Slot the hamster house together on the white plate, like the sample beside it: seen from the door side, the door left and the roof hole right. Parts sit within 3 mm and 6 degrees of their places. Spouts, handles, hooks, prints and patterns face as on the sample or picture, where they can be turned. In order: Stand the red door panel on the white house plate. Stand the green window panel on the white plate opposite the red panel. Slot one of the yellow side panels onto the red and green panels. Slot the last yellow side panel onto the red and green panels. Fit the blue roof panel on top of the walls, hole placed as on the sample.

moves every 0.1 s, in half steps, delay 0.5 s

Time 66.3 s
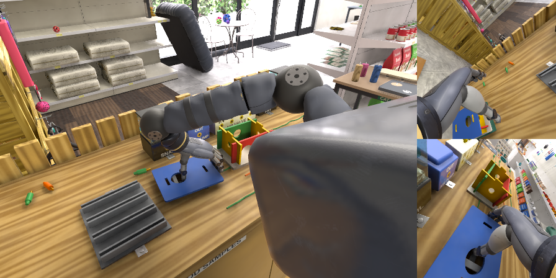C534 R491618387501600500589500545086t516499625i521600626m504600625r487599622l472597606e543548363 L388563321500600500557500418096t515512623i521394624m504394625r487393622l472396602e403563237

R511462527500462500500e537478502
R511474527500462500500e538484504
R511484524500462500500e539490505
R510488523500462500500e540492507
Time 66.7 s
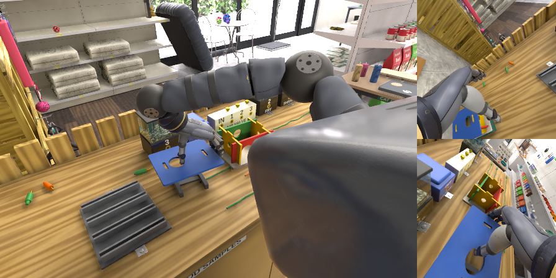C534 R491601388500600500586500552086t515499625i521600626m504600625r487599622l472597606e547540360 L388563320500600500557500418096t515512623i521394624m504394625r487393622l472396602e403563237

R508490521500462500500e539496508
R508492521500464500500e542498509
R508496521500464500500e542500509
R508498521498462501500e542502509
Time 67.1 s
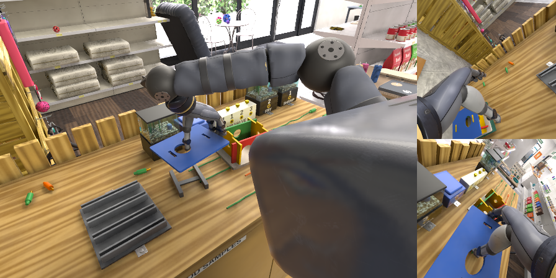C534 R494595393500600500568500574086t515499625i521600626m504600625r487599622l472597606e555536361 L388563321500600500557500418096t515512623i521394624m504394625r487393622l472396602e403564237

R507500520500462500500
R506498518501462502500
R505498516501462502500
R508500517500464500500t501510501m499498500r501497500
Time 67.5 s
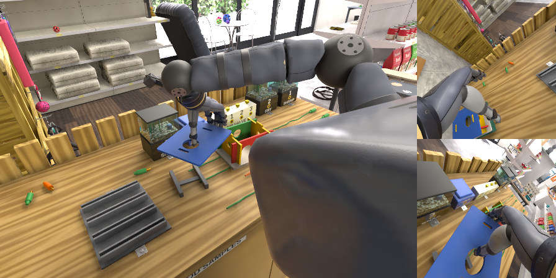C534 R495593398501600500545500589086t515499625i521600626m504600625r487599622l472597606e563535363 L388563321500600500557500418096t515512623i521394624m504394625r487393622l472396602e403563237

R506500515500464500500
R506500515498462501500
R507500512498462501500e539512505
R507500512500462500500e538510504
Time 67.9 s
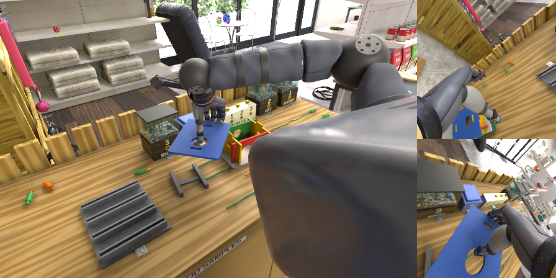C534 R496593402500600501517499598086t515499625i521600626m504600625r487599622l472597606e572537365 L388563321500600500557500418096t515512623i521394624m504394625r487393622l472396602e403563237

R506500511500462500500
R506500511500462500500t499510501r500497501
R507500510500462500500
R507500510500462500500
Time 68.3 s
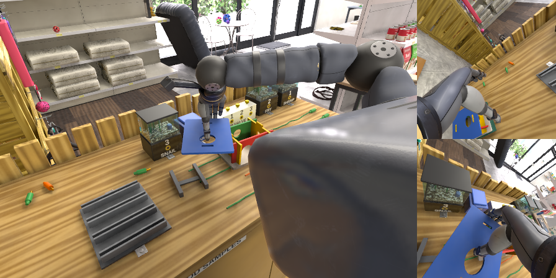C534 R498594405500600500489500599086t516499625i521600626m503599625r488599621l472597606e581540367 L388563321500600500557500418096t515512623i521394624m504394625r487393622l472396602e403564237

R509500508501464502500
R508500507500464503500
R509500506498462501500e524518502
R509500506500462500500e521516502
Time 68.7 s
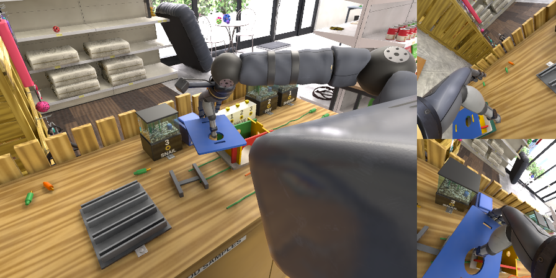C534 R499594408501600500462500592086t516499625i521600626m503599625r488599622l472597606e588544368 L388563321500600500557500418096t515512623i521394624m504394625r487393622l472396602e403563237

R509500506500462500500t498510501r500498500e520518503
R509500506500462500500
R512500503500462500500
R512500503500462500500
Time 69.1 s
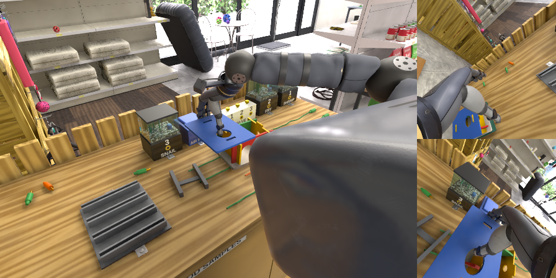C534 R501594410500600500438500578086t516499625i521600626m503599625r488599622l472597606e594549369 L388563321500600500557500418096t515512623i521394624m504394625r487393622l472396602e403564237

R512500503500462500500
R514500502500462500500
R516500501500462500500
R516500501500462500500
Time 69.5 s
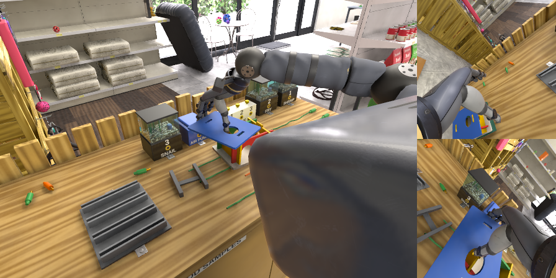C534 R503594411500600500418499558086t515499625i521600626m503600625r487599621l472597606e598553370 L388563321500600500557500418096t515512623i521394624m504394625r487393622l472396602e403563237

R516500501500462500500
R516500501500462500500e494508505
R518502501500462500500
R518502501502462499500
